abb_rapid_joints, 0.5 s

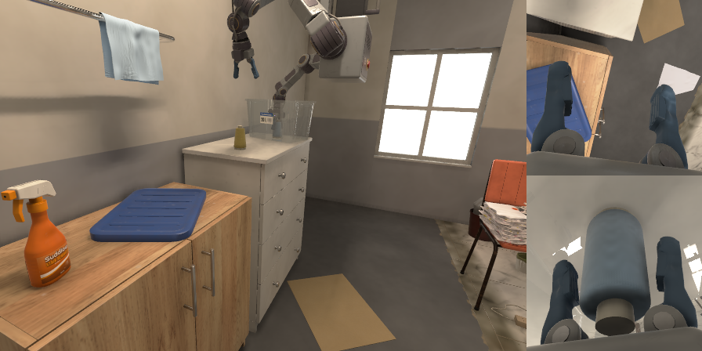R joints 93 32 25 58 31 -30 -31, 446 -390 1020, 0 0 -100, -28 -96 0, 72. L joints 144 -10 -51 117 -68 -38 -89, 325 279 1283, 0 -34 -94, -100 0 0, 72. Torso joints 736. Base. Camera -190 1254 1204, 39 -88 -28, -91 -41 3
T_ROB_R: MoveAbsJ [93.0,32.0,24.7,58.4,30.9,-30.3,-31.1], vmax, fine, tool0;
T_ROB_R: g_MoveTo 72.0;
T_ROB_L: MoveAbsJ [143.5,-10.0,-51.2,116.9,-67.8,-38.2,-88.6], vmax, fine, tool0;
T_ROB_L: g_MoveTo 72.0;
Set_torso [735.5];
Set_base [0.0,0.0,0.0];

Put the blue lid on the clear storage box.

T_ROB_R: MoveAbsJ [115.1,36.4,23.3,72.9,44.4,-32.5,-35.2], vmax, fine, tool0;
T_ROB_L: MoveAbsJ [143.6,-10.0,-51.2,116.9,-67.8,-38.3,-88.5], vmax, fine, tool0;
Set_base [0.0,-0.1,0.0];
